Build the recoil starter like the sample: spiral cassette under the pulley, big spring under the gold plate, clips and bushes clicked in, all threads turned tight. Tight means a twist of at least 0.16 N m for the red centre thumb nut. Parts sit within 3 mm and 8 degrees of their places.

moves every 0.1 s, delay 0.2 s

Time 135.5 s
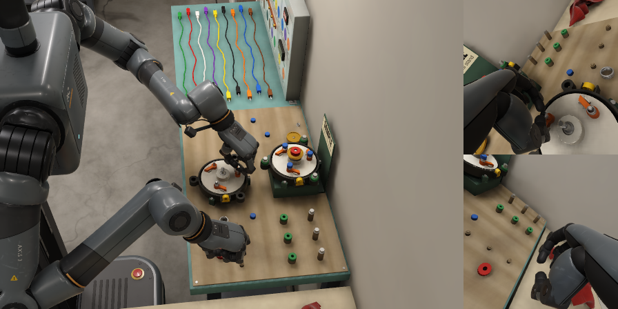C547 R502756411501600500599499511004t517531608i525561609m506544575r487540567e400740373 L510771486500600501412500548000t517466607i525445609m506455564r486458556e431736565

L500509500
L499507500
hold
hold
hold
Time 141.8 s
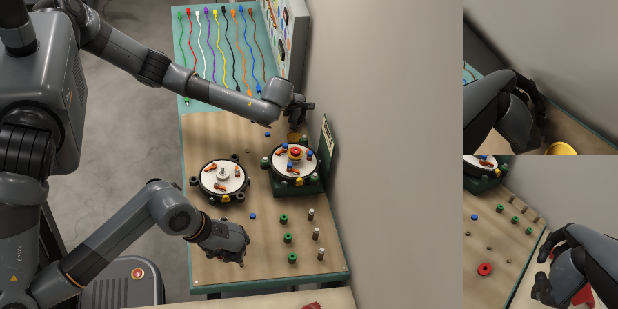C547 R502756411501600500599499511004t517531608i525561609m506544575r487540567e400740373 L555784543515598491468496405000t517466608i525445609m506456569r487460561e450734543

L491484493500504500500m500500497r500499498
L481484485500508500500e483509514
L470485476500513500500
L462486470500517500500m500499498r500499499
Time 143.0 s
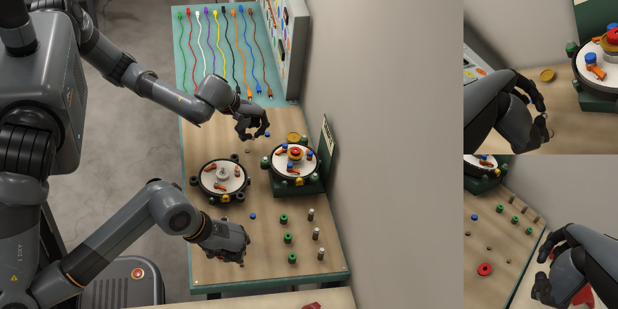C547 R502756411501600500599499511004t517531608i525561609m506544575r487540567e400740373 L517769513508599485421497439000t516466608i525445610m506455563r487458556e425744557

L460496467499518501500e484500507
L464499470499517501500
L474503479500513501500
L485506488500507501500
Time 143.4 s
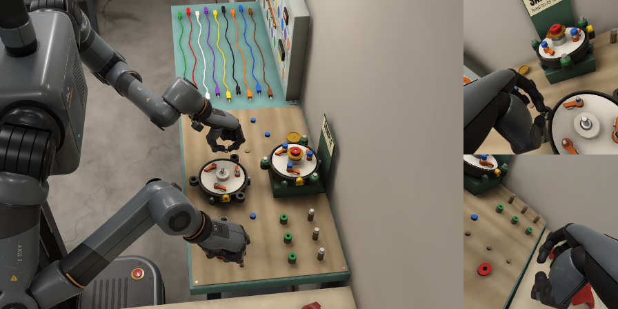C547 R502756411501600500599499511004t517531608i525561609m506544575r487540567e400740373 L499767498503599484407496463000t516466608i525445610m506455563r487458556e416745560

L493505494499503500500
L498502498499501500500
hold
hold
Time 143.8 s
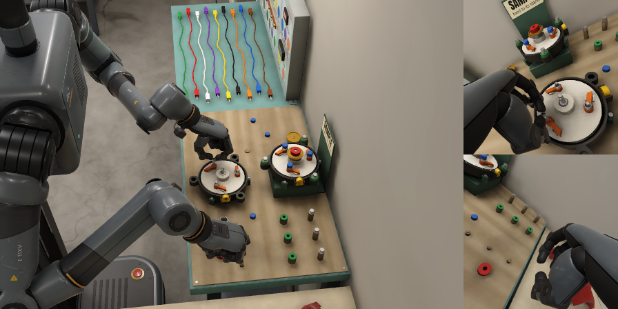C547 R502756411501600500599499511004t517531608i525561609m506544575r487540567e400740373 L493769493501599483404496472000t516466608i525445610m506455563r487458556e413745561

L501501500
L500502500
L500504500
L500505500
L500504500
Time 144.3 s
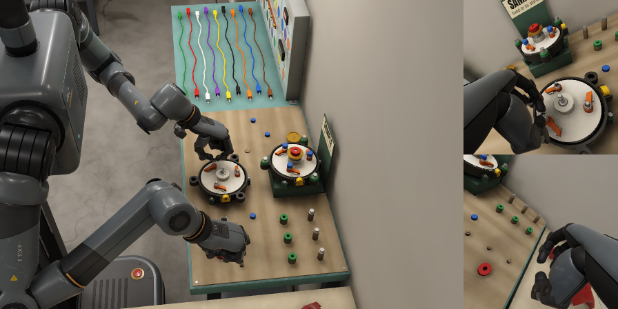C547 R502756411501600500599499511004t517531608i525561609m506544575r487540567e400740373 L493770493501599483404496472000t516466608i525445610m506455563r487458556e412745561

hold
hold
hold
L500505500
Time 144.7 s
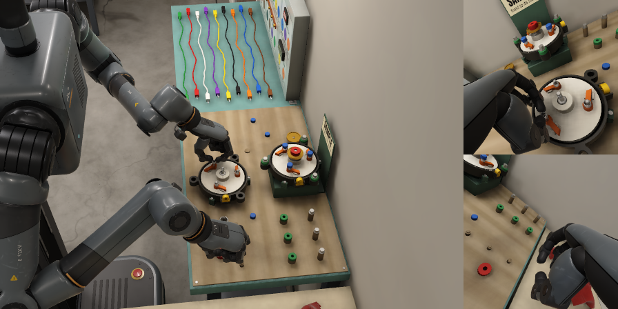C547 R502756411501600500599499511004t517531608i525561609m506544575r487540567e400740373 L493771494501599483404496472000t516466608i525445610m506455563r487458556e412745561

L499509500
hold
L500502501
hold
hold
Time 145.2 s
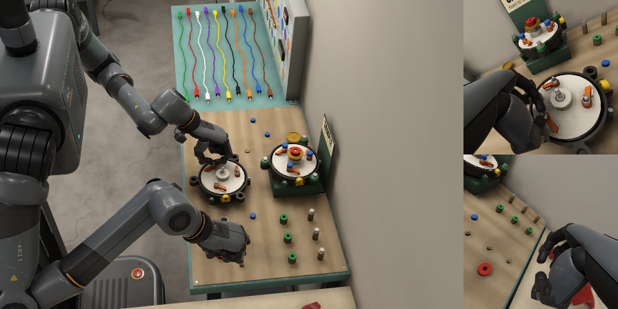C547 R502756411501600500599499511004t517531608i525561609m506544575r487540567e400740373 L493774493500599483404496472000t516466608i525445610m506455563r487458556e411745562

Lt502496498i500504497r500499500
Lt501499499i500501499r500499500
Lt500501500i500499500r500501500
Li500498500r500501500
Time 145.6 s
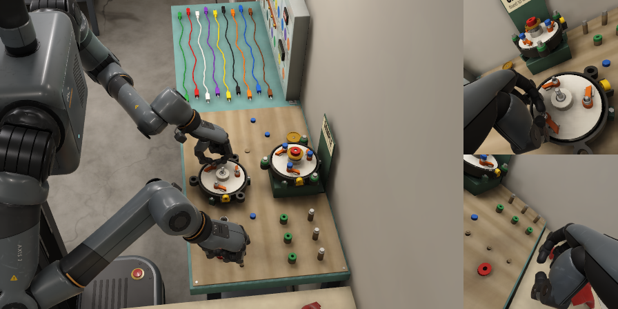C547 R502756411501600500599499511004t517531608i525561609m506544575r487540567e400740373 L493774494501599483404496472000t517466608i525445610m506455563r486458556e411745562

Lt499502500i500497500
Lt500504500i501494500m500501504r500501504
Lt500502500m500502507r500501505
Li500497500m500501508r500502506
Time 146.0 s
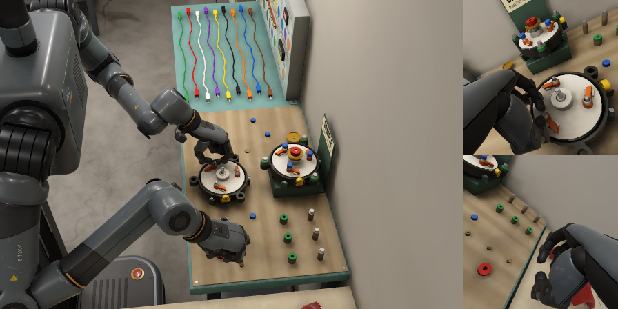C547 R502756411501600500599499511004t517531608i525561609m506544575r487540567e400740373 L493774494501599483404496472002t516467608i525443609m506455563r487458557e411745562

R500500501t500498500i500503500 L500499500t501499500m500500507r500501506
R500502508500499500500t500492501i501508500 L500493500m500500505r500500505
R500505517500498500500 L500487501m500500503
R499510528500497500500t500495500 L499484510501501500500m500500502
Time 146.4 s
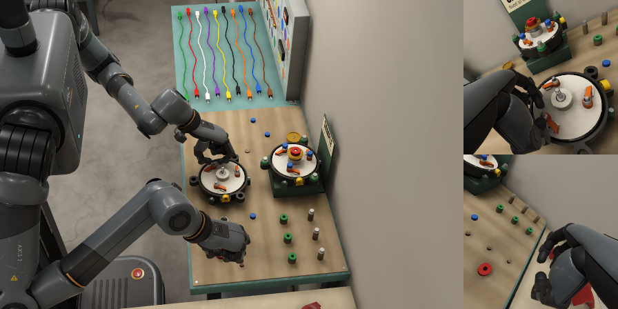C547 R502756411501600500599499511006t517531608i525562609m506544575r487540567e400740373 L493773494500599483404496472004t517469608i525439609m506456572r487460564e411745562

R499513537500496500500 L498484521502502500500r500500501
R499514543500495499500 L496485534503503500500e490486525
R499515546500494499500 L495485544504503500500e484481531
R498517546500494500500 L494485548504504500500e479477532
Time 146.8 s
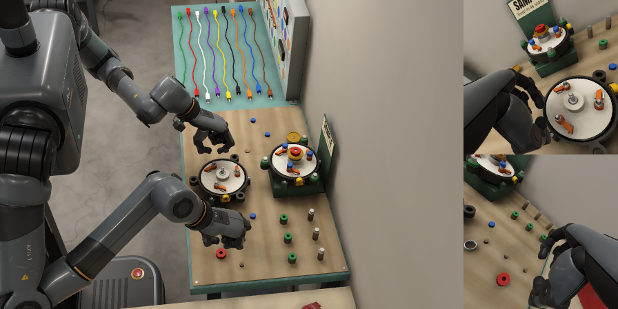C547 R501760424501600500599499516015t517524608i526568609m506544575r487540567e403742375 L493767499500599485403496474004t517468608i525439609m506457575r487460566e411744564

R498518544500494500500 L494486549504504500500e475474531
R499520541500495500500 L494488550504504500500
R499520535501496500500 L495489550504504500500
R499518524501497500500 L495490550504504500500e465488507
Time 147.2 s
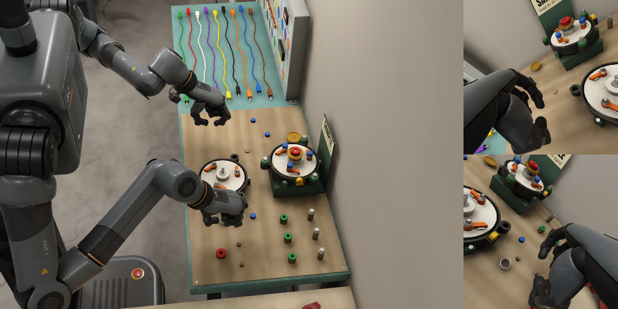C547 R501768443501600499597499524015t517524608i526569609m506544575r487540567e409746382 L490760520500600491402498480004t517468608i525439609m506456575r487460567e402734578

R500515512 L494490550505504500500e463507488
R500509503 L494493548505504500500e467504490
L495496544504503500500
R500500500 L496500534503502500500
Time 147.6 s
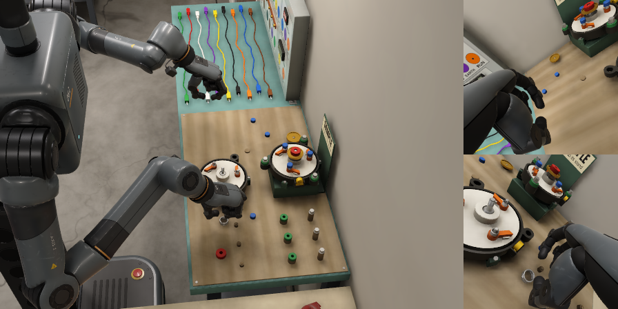C547 R501775452501600500596499527015t517524608i526569609m506544575r487540567e412749386 L488756542499600496401499486004t517468608i525439609m506456575r487460567e387729581

L497503523503501500500
R500500500 L499503512
hold
hold
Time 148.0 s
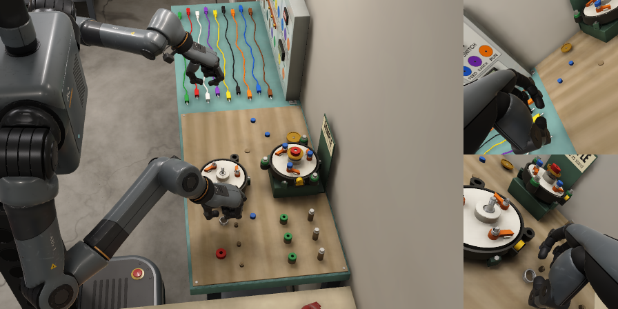C547 R501776452501600500596499527015t517524608i526569609m506544575r487540567e412749387 L486756555499600500401499490004t517468608i525439609m506456575r487460567e378725582

hold
R501511499
R501520499500499500500
R501519499
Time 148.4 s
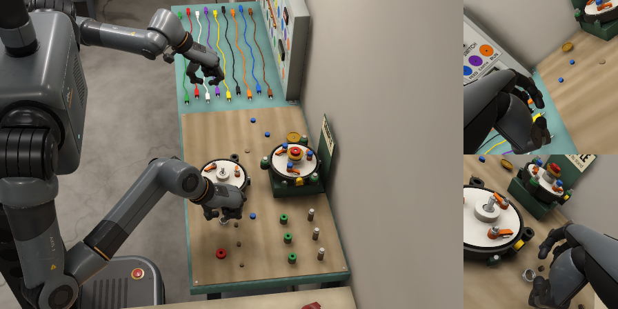C547 R501776452501600500596499527015t517524608i526569609m506544575r487540567e412749386 L486756555499600501401500490004t517468608i525439609m506456575r487460567e378725582

R500512499
R500506500
R500502500
hold
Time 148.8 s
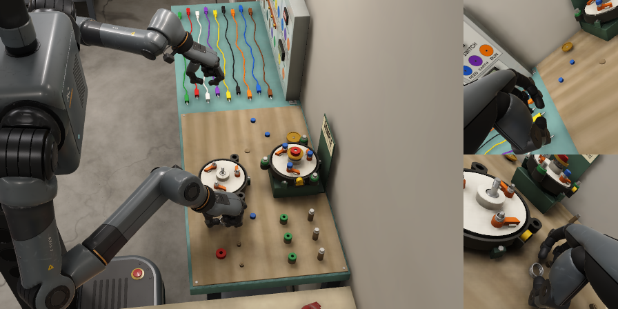C547 R501783452501600500596499528015t517524608i526569609m506544575r487540567e410749386 L486756555499600501401499489004t517468608i525439609m506456575r487460567e378725582

Rt501503500i500497500
Rt500505500i499495500
hold
Rt500503500i500495500
Ri499495500
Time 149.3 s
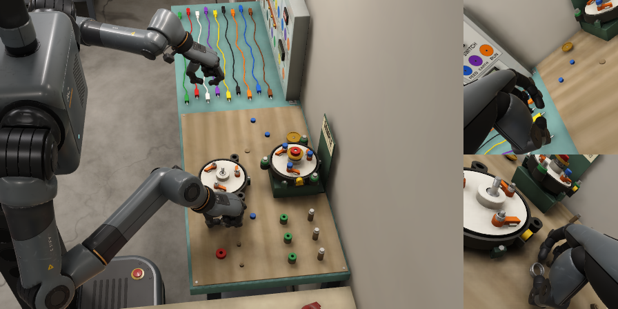C547 R501783452501600500596499528012t517527608i526566609m506544575r487540567e410749386 L486756555499600501401500489004t517468608i525439609m506456575r487460567e378725582

Rt500501500i499495500
Rt501500499i500498499
Rt501502498i500498497m500500498r500500498
Ri500498498m500500497r500500497
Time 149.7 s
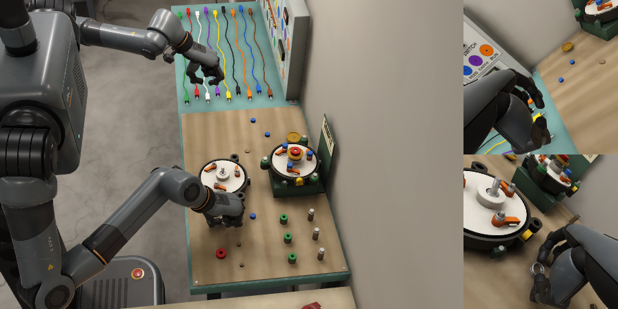C547 R501783452501600500596499528008t517528608i525561610m506544575r487540567e410749386 L486756555499600501401500489004t517468608i525439609m506456575r487460567e378725582

Rt501505498i500495498
Rm500500497r500500497
Rt500506498i499493498m500500497r500500497
Rm500500497r500500497
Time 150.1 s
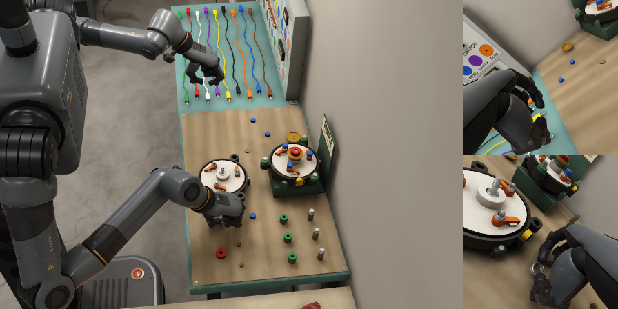C547 R501783452501600500596499528007t517529607i525562609m506544572r487540564e410749386 L486756555499600501401499489004t517468608i525439609m506456575r487460567e378725582

R500500500
R500494500t501508497i499492496m500500497r500501498
R500486501
R500474509500499500500m500500497r500501498
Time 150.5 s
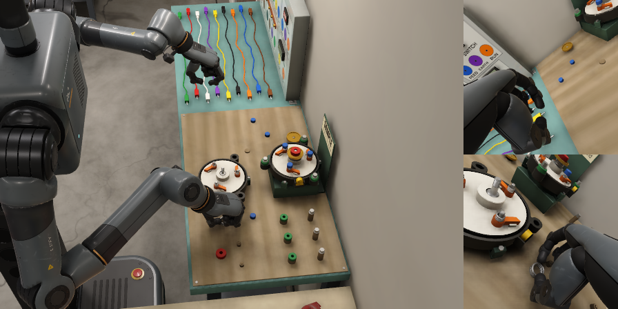C547 R501783452501600500596499528007t517528608i525561609m506544569r487540561e410749386 L486756555499600501401500489004t517468608i525439609m506456575r487460567e378725582

R499466520500497500500
R499465533500495500500m500501498r500501498
R499470543500493500500
R498478548500492500500
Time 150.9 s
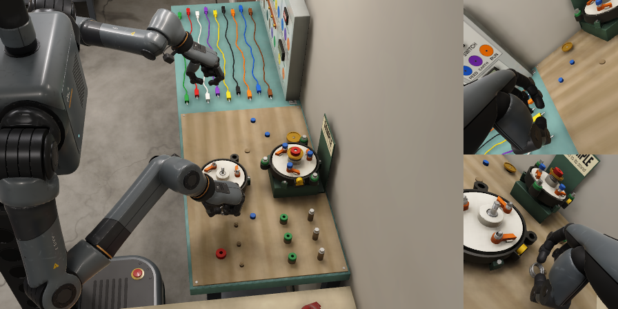C547 R501773456501600500595499530007t517529608i525561609m506544566r487541559e414749388 L486756555499600501401500489004t517468608i525439609m506456575r487460567e378725582

R498484548500492500500
R499493539500494500500
R499503527500495500500m500500499r500501499
R499514513
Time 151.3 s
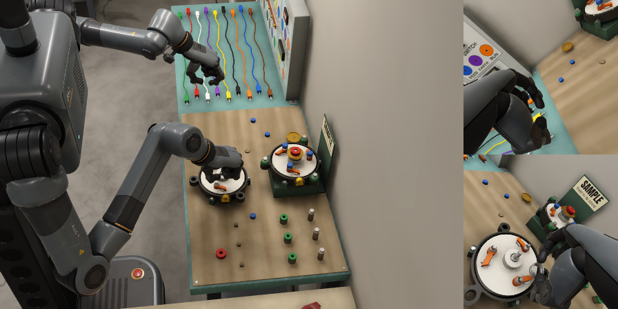C547 R500763475501600500592499540008t517529608i525561609m506545565r487542557e427751400 L486756555499600501401499489004t517468608i525439609m506456575r487460567e378725582

R500519504
R500514500
hold
hold
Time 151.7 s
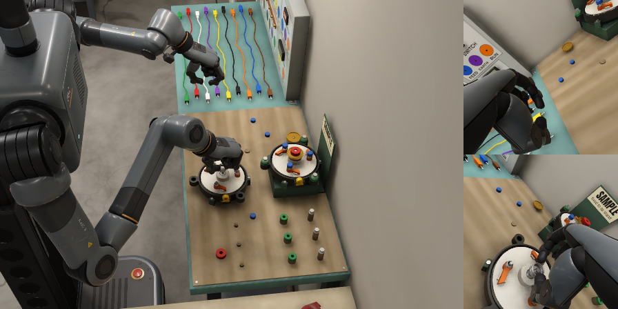C547 R500768482501600499590499544008t517529608i525561609m506545564r486543557e429752403 L486756555499600501401500489004t517468608i525439609m506456575r487460567e378725582

hold
R501501499
R501502499
R501504499
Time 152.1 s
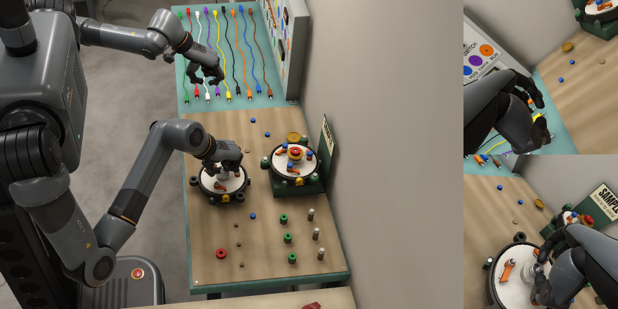C547 R500769482501600500590499544008t517529608i525561609m506545564r486543557e428752403 L486756555499600501401500489004t517468608i525439609m506456575r487460567e378725582

R500505500
R500504500
hold
hold
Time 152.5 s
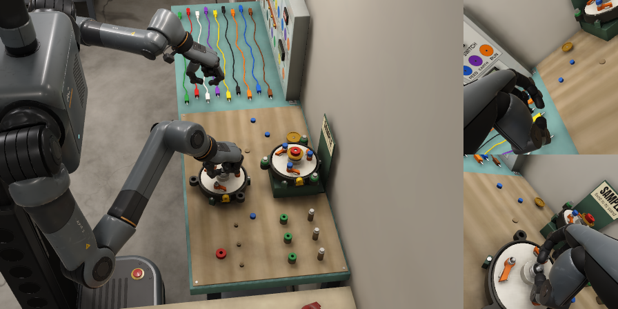C547 R500770482501600500590499544008t517528608i525561609m506545564r486543557e427752403 L486756555499600501401499489004t517468608i525439609m506456575r487460567e378725582

Rt501504499i500496498
Rt500500501i500499500
Rt500499500i500501500
Rt500498500i500502500
Rt500497500i500503500
Rt500497500i500503500
Ri500504500m500500502r500499502
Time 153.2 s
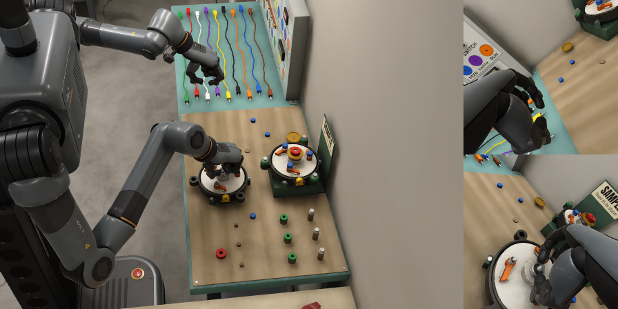C547 R500771482501600500590499544010t517527608i525562609m506545564r486543557e427752403 L486756555499600501401500489004t517468608i525439609m506456575r487460567e378725582

Rt500501500m500499505r500499505
R500496500m500498507r500499505 L504501498500502500500t500506500i501495500
R500489500t501501500m500499507r500499505e506498500 L513503494500504500500t500511500i501489500
R500485495500501500500m500500506r500499505 L524505489500506500500t500515501i502485500
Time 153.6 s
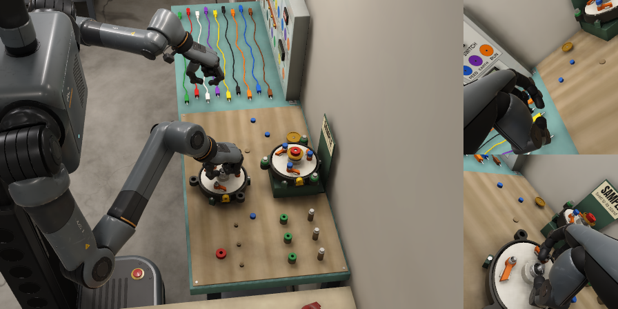C547 R500771482501600500590499544013t517526608i526566609m506544567r487542560e427752402 L486756555499600501401500490004t517468608i525439609m506456575r487460567e378725582

R501486485500502500500i500499500r500499504 L535507485500509500500
R501487472500504500500r500499503 L542509481500512499500t500507500
R501487461500505500500m500500501 L546509479500513499500
R500488454500506500500 L547510478499513500500
